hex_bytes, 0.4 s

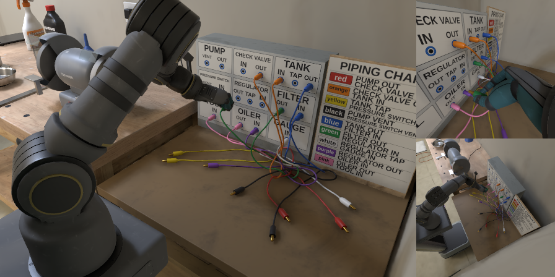R 46 390 826, 34 74 58, 86 0 -51, 3, tips 18 28 104, 13 47 105, 6 38 53. Base. Camera 550, 0 51 86, 100 1 0

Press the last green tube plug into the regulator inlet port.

8F19429127B380A862FFF7F28047FF7F5809811800800800800800800
